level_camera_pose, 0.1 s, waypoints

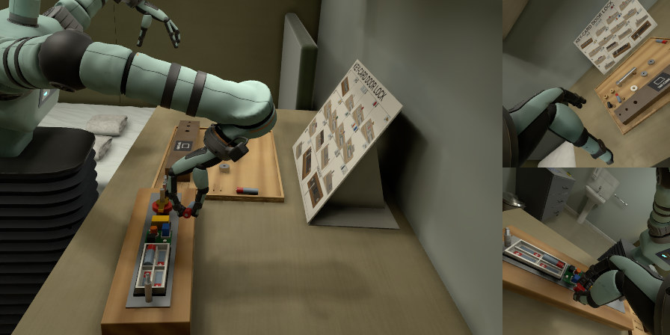R -88 400 696, 0 99 -15, -98 3 19, 9, tips 12 27 105, 20 48 106, 5 49 105. L -247 243 1329, 0 100 0, -99 0 -12, 81, tips 13 10 103, 18 -89 104, 3 -90 105. Base. Camera 1327, 2 41 91, 100 -5 0
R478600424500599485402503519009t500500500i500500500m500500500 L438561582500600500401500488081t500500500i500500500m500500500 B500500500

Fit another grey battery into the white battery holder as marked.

R476600409500598482400501506000t501511497i499493497m500495498
